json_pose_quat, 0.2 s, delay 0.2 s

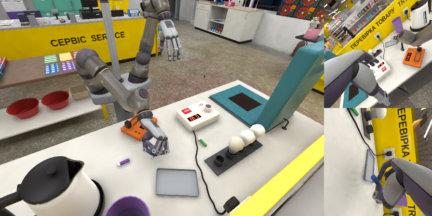R 785 -155 62, 44 -53 -72, 87 47 18, 0, tips 18 38 113, 24 63 114, 5 32 83, -11 29 74. L 444 132 306, 0 0 -100, -99 14 0, 106, tips 17 12 136, 28 -115 137, 5 -116 138, -18 -116 134. Camera 1084 -318 600, -63 43 -64, 54 84 2
{"right": {"position": [0.785, -0.155, 0.062], "rotation": [0.354, 0.504, 0.780, -0.114], "gripper": 0.000, "thumb": [0.018, 0.038, 0.113], "index": [0.024, 0.063, 0.114], "middle": [0.005, 0.032, 0.083], "ring": [-0.011, 0.029, 0.074]}, "left": {"position": [0.444, 0.132, 0.306], "rotation": [0.001, -0.655, 0.755, 0.000], "gripper": 0.106, "thumb": [0.017, 0.012, 0.136], "index": [0.028, -0.115, 0.137], "middle": [0.005, -0.116, 0.138], "ring": [-0.018, -0.116, 0.134]}}

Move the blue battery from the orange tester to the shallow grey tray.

{"right": {"position": [0.868, -0.165, 0.044], "rotation": [0.373, 0.486, 0.783, -0.109], "thumb": [0.018, 0.041, 0.111], "index": [0.024, 0.060, 0.113], "ring": [-0.011, 0.029, 0.073]}, "left": {"rotation": [0.000, -0.655, 0.755, 0.000]}}
